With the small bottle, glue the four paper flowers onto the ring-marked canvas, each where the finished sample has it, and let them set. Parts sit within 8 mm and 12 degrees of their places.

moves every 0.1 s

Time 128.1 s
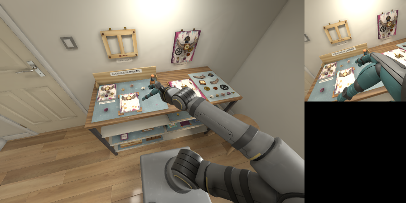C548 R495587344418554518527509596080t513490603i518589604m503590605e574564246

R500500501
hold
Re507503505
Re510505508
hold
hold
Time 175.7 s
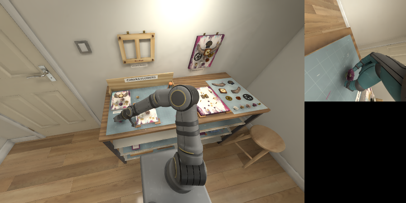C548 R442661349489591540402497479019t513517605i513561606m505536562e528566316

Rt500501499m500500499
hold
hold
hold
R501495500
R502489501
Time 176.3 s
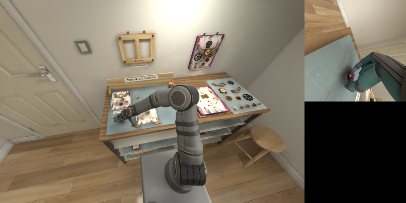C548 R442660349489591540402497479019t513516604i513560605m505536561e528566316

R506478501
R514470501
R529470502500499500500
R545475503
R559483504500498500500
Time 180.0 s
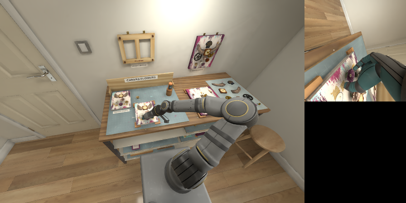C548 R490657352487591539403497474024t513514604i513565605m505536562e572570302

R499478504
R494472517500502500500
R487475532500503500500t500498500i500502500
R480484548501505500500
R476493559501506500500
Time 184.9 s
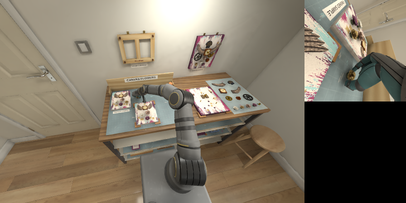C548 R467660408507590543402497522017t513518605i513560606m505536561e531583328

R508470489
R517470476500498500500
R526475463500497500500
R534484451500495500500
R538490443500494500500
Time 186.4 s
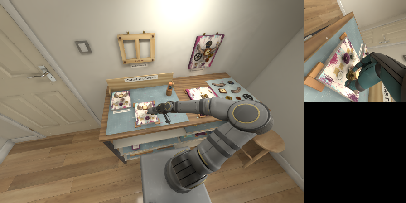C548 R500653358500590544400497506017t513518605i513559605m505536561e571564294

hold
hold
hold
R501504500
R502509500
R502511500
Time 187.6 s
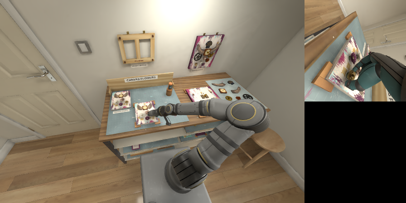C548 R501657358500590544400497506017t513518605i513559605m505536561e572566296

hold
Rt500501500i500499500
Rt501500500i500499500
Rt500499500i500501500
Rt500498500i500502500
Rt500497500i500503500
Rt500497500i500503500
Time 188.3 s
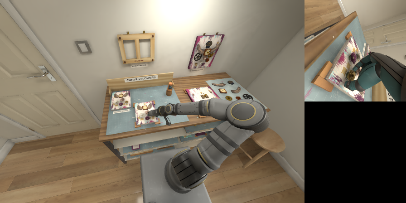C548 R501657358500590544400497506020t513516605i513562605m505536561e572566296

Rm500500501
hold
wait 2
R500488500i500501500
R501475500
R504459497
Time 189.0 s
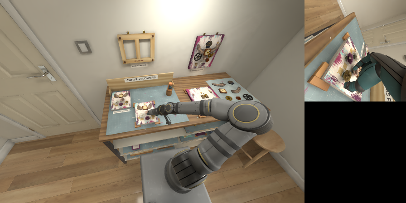C548 R501653358500590544400497506023t513514605i513564605m505536562e572565294

R508450493t500498500i500502500
R514444488t500492500i500508500e503486447
R518444484t500487500i500513500
R519451484t500483500i500516500
R516462486t500482499i500516499
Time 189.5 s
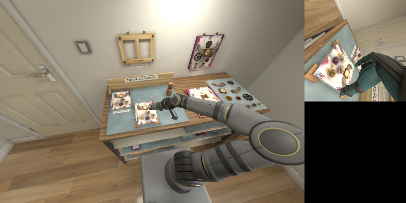C548 R506632353500590544400497506047t512499605i513580605m505536562e573560275

R511476491i500512498
hold
hold
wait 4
R500500501
R500501502
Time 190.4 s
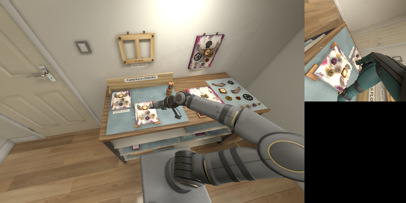C548 R508628351500590544400497506059t513490603i513587605m505536562e574561269

hold
hold
hold
hold
hold
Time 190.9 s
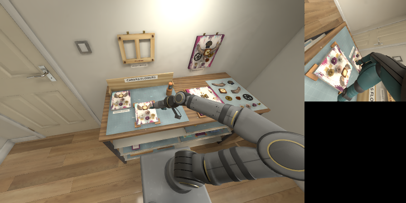C548 R508628351500590544400497506059t513490603i513587605m505536562e574561269

hold
hold
hold
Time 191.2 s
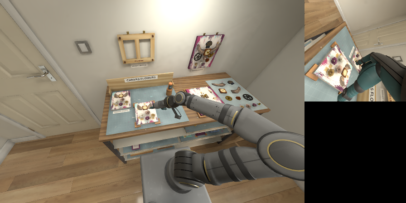C548 R508628351500590544400497506059t513490603i513587605m505536562e574561269

hold
hold
hold
hold
hold
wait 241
done
